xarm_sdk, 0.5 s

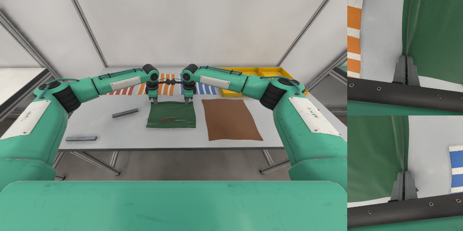R 662 -84 813, 0 0 -100, 100 1 0, 2. L 662 116 813, 1 -1 -100, -100 -2 -1, 2. Base. Head 0 52. Camera 131 0 1353, 61 0 -79, 0 -100 0
right.set_servo_cartesian([661.7, -83.8, 813.2, 179.9, -0.2, 90.4])
right.set_gripper_position(15)
left.set_servo_cartesian([661.9, 115.9, 813.3, -179.5, -0.4, -89.1])
left.set_gripper_position(14)
base.move(0.0, 0.0, 0.0)
head.move(0.0, 51.9)

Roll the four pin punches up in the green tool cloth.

right.set_servo_cartesian([658.6, -83.7, 811.2, 180.2, -0.2, 90.3])
right.set_gripper_position(22)
left.set_servo_cartesian([659.9, 116.0, 811.3, -179.7, -0.4, -89.1])
left.set_gripper_position(13)
base.move(0.0, 0.1, 0.0)
head.move(0.1, 51.9)
